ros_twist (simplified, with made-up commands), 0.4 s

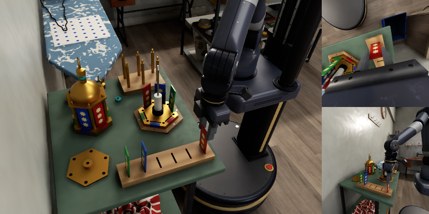R 369 314 108, 2 -1 -100, 0 100 -1, 37. Base. Camera 671 752 683, -25 -68 -68, -94 34 0

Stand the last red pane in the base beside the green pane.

twist: {linear: {x: 0.007, y: -0.015, z: 0.053}, angular: {x: 0.00, y: 0.00, z: -0.06}}
gripper: {position: 0.000}
cmd_vel: {linear: {x: 0.000, y: 0.000}, angular: {z: 0.000}}
